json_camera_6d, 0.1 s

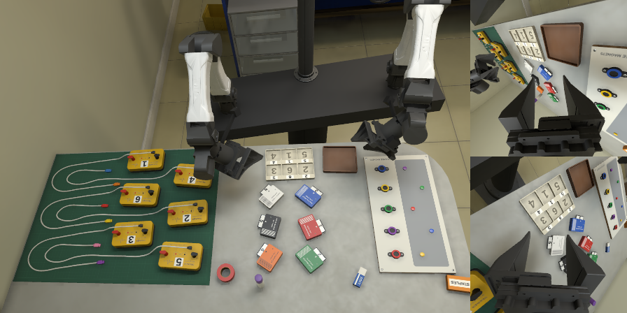R 58 -9 1208, 70 35 62, 57 25 -78, 66. L 385 -43 1174, -57 56 60, 82 44 37, 52. Camera 1946, -15 -52 -84
{"right": {"position": [0.058, -0.009, 1.208], "rotation": [0.428, -0.904, 0.021, 0.569, 0.251, -0.783], "gripper": 0.066}, "left": {"position": [0.385, -0.043, 1.174], "rotation": [0.060, -0.704, 0.707, 0.818, 0.441, 0.369], "gripper": 0.052}}

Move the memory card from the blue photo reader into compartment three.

{"right": {"position": [0.084, 0.004, 1.206], "rotation": [0.304, -0.915, 0.266, 0.726, 0.042, -0.687], "gripper": 0.066}, "left": {"position": [0.373, -0.027, 1.183], "rotation": [0.181, -0.597, 0.782, 0.842, 0.505, 0.191], "gripper": 0.052}}
